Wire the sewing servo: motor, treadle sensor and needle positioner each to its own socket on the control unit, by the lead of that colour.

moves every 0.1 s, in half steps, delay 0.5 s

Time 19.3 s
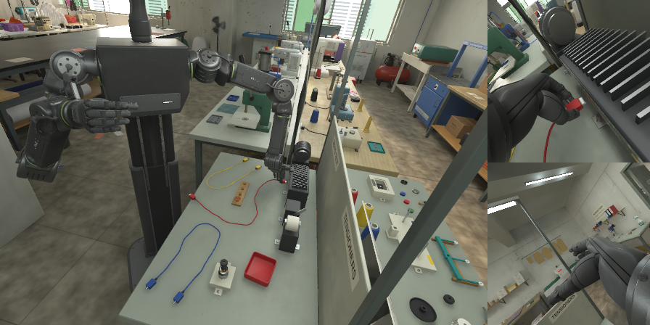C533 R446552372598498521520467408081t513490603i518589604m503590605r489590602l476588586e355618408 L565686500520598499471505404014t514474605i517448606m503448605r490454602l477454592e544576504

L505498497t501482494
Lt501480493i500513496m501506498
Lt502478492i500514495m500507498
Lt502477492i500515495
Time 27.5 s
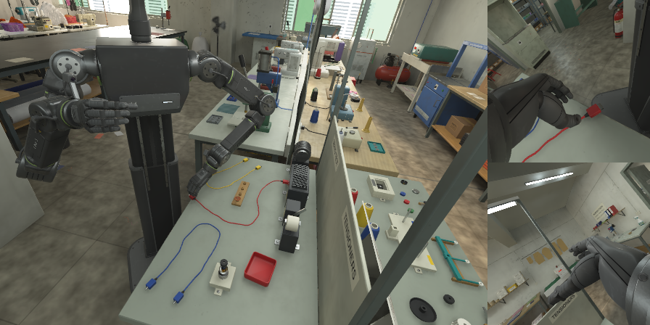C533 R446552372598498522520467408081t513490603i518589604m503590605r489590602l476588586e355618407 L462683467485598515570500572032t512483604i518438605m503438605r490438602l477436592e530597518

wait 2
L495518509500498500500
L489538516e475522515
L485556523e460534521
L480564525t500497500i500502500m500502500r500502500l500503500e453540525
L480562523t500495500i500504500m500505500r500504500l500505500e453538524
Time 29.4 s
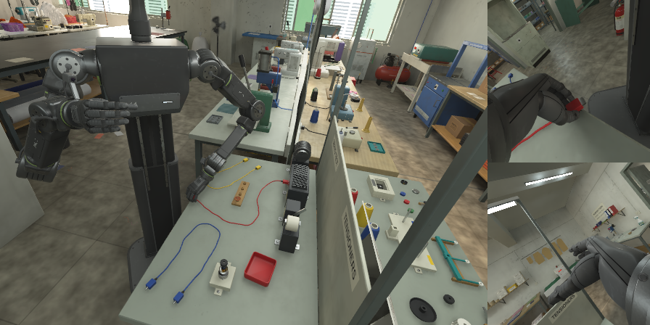C533 R446552372598498521520467408081t513490603i518589604m503590605r489590602l476588586e355618408 L458697472485598514568500573017t513476605i518446605m503447605r490447602l477448592e519606523

Li500513496
Lt501482494
hold
hold
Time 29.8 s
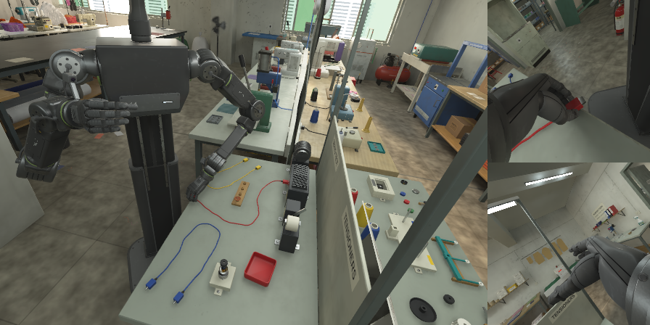C533 R446552372598498521520467408081t513490603i518589604m503590605r489590602l476588586e355618408 L458697472485598514568500573014t513473604i517446605m503447606r490451602l477450592e519606523

L499502502
hold
hold
hold
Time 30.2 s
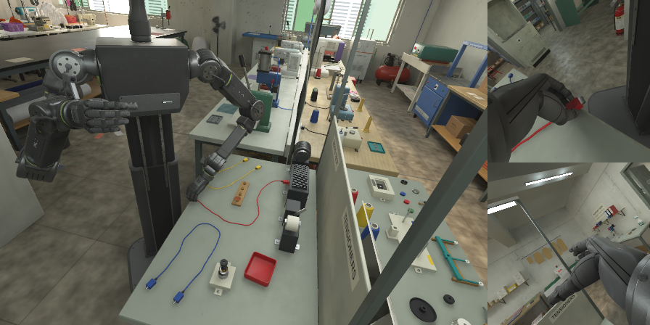C533 R446552372598498521520467408081t513490603i518589604m503590605r489590602l476588586e355618408 L458697472485598514568500573013t513473604i518446605m503447605r490453602l477450592e519606523

L504472499501504498500e504488514
L512444493501510496500e510476522
L534416483504524493500e531462507
L557406471506542487500
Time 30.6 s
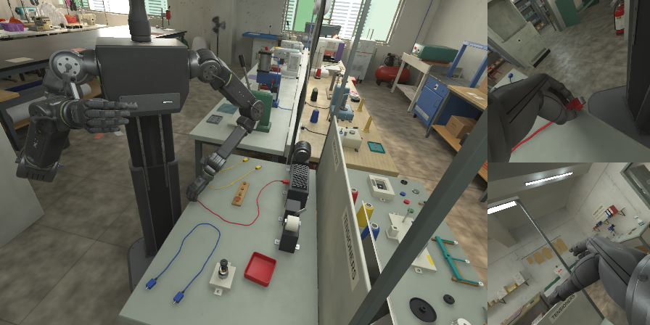C533 R446552372598498521520467408081t513490603i518589604m503590605r489590602l476588586e355618408 L458697472485598513568500573014t513473604i518447605m503447605r490453602l477451592e519606523

L577410460507556483500t500481492i499511496
L588420457510566482500
L596432458511568483500
L599440463511570483500
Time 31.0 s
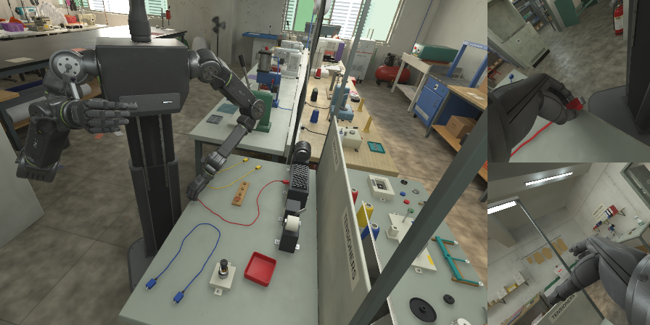C533 R446552371598498521520467408081t513490603i518589604m503590605r489590602l476588586e356618407 L459694472486598514570500572014t513473604i518447605m503447605r490453602l477451592e520605525

L602448466511570484500
L605456471511570484500e532478443
L609464476511568484500e529478446
L613468484511568484500e531468447
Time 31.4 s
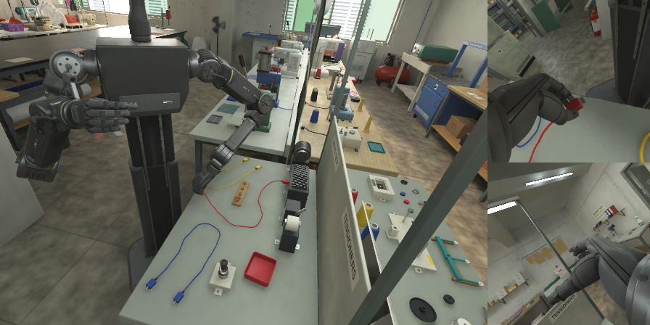C533 R446552372598498521520467408081t513490603i518589604m503590605r489590602l476588586e356618408 L469680467498598519585492552013t512473604i517447605m503447605r490453602l477451592e528598520

L614474495509568484500e533456452
L615480505508568486500e532450457
L613486521510568486500e528448469
L611490535512566487500e524448482
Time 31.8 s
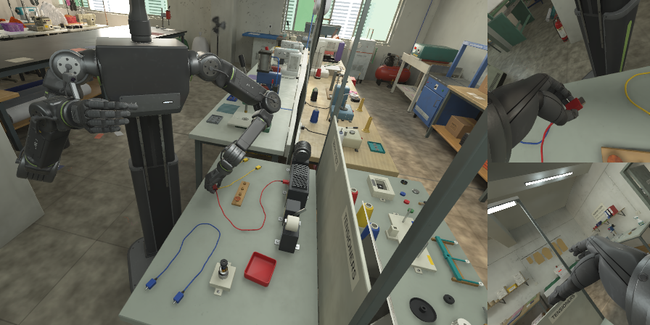C533 R446552372598498521520467408081t513490603i518589604m503590605r489590602l476588586e356618408 L486672461515596522597481517013t512473604i517447605m503447605r490453602l477451592e534594511

L605494552514566489500e521448492
L600500570516566490500e518448501
L592504590519566493500e515448513
L585508607522564496500
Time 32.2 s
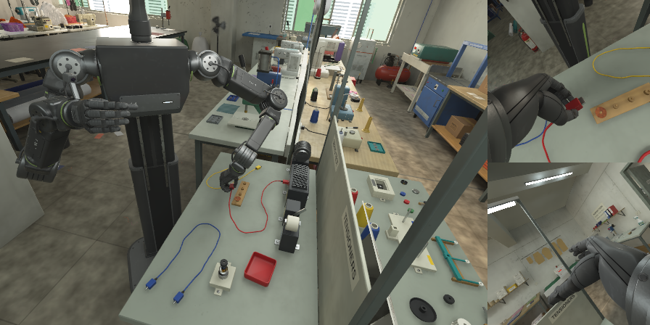C533 R446552371598498521520467408081t513490603i518589604m503590605r489590602l476588586e356618408 L504668459530594518594474480013t512473604i517447605m503447605r490453602l477451592e539588503

L576510623525564499500
L566514635526562504500
L557518644527560506500
L551522649526556510500
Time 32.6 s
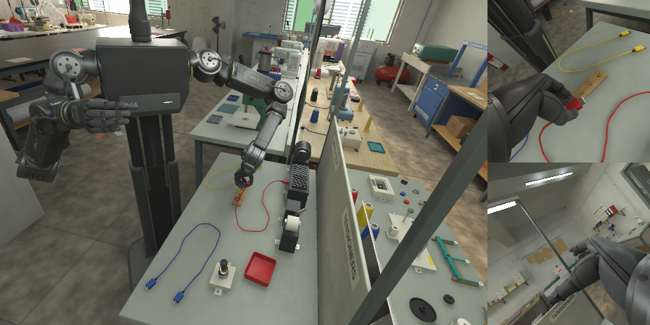C533 R446552372598498521520467408081t513490603i518589604m503590605r489590602l476588586e355618408 L521667466541591512579471446013t512473604i517447605m503447605r490453602l477451592e543579502

L547524650524554511500
L544528651521554515500
L541530650516552517500
L539532648513552519500t501482494m501508497
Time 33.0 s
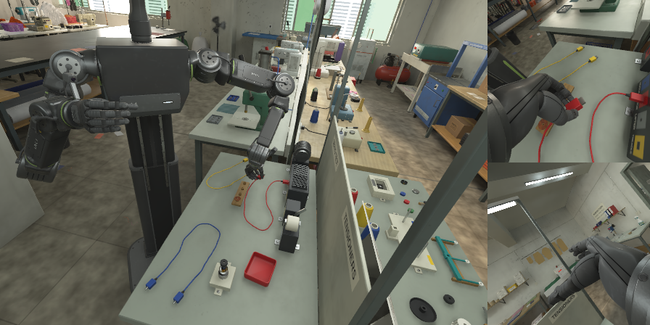C533 R446552372598498522520467408081t513490603i518589604m503590605r489590602l476588586e355618408 L534668483545589507556479420013t512473604i517447605m503447605r490453602l477451592e544573507

L541534648510552522500
L542538644508550523500
L549540642506550523500
L555540631504548522500
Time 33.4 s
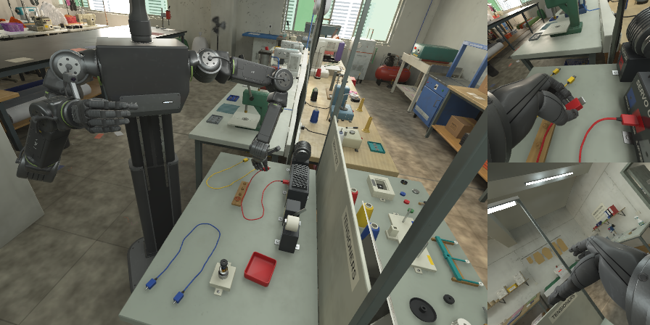C533 R446552372598498522520467408081t513490603i518589604m503590605r489590602l476588586e355618408 L542672506541591506530493405013t512473604i517447605m503447605r490453602l477451592e543569515

L558536605501538517500
L558528572500528513500
L542518540500516508500
hold
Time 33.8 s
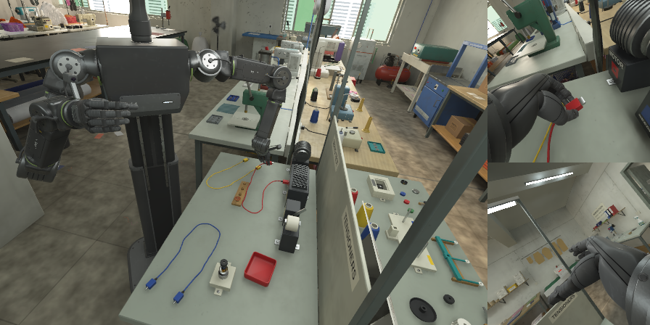C533 R446552372598498522520467408081t513490603i518589604m503590605r489590602l476588586e355618407 L549678529532595501503501400014t512474604i517447605m503447605r490453602l477451592e541567520

hold
hold
hold
hold
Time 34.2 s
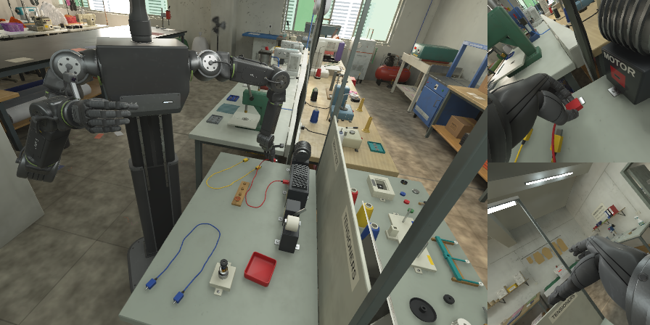C533 R446552372598498522520467408081t513490603i518589604m503590605r489590602l476588586e356618407 L558685546522598496480501402014t512474604i517447605m503447605r490453602l477451592e540570520

hold
hold
hold
L496498501
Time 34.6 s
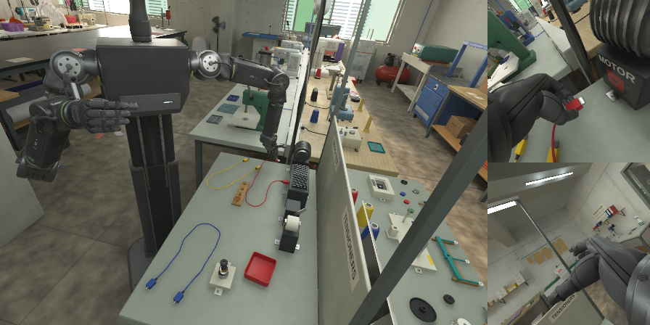C533 R446552372598498521520467408081t513490603i518589604m503590605r489590602l476588586e355618407 L561686548519598496477500403014t512474604i517447605m503447605r490453602l477451592e540571520

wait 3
L518498497502504499500
L538498493504506499500
L556498488507508498500
L563498485507508498500
L558498486
L547498489502504499500
